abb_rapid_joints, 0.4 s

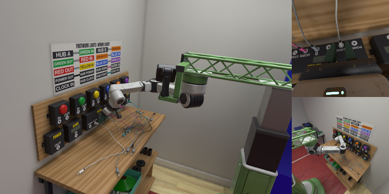R joints 43 85 -92 102 -124 73 -117, 895 66 136, 53 0 -85, -1 100 0, 30. Torso joints 419. Base. Camera 210 1095 753, 32 -89 -33, -92 -37 9
MoveAbsJ [43.4,84.7,-91.9,102.3,-123.9,73.3,-117.1], vmax, fine, tool0;
g_MoveTo 30.0;
Set_torso [419.3];
Set_base [0.0,0.0,0.0];

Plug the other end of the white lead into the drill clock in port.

MoveAbsJ [43.7,86.3,-91.7,114.7,-122.3,76.6,-113.3], vmax, fine, tool0;
Set_torso [420.2];
